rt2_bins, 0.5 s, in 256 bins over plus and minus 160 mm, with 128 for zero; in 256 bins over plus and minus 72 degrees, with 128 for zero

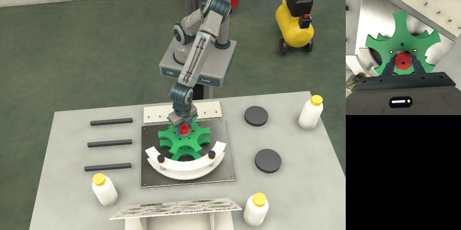R 562 149 126, 0 0 -100, -81 58 0, 47. Base. Camera 1307 450 1259, -56 -26 -79, -34 94 -7

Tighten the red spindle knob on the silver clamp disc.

0 128 128 128 128 128 127 170 128 128 128
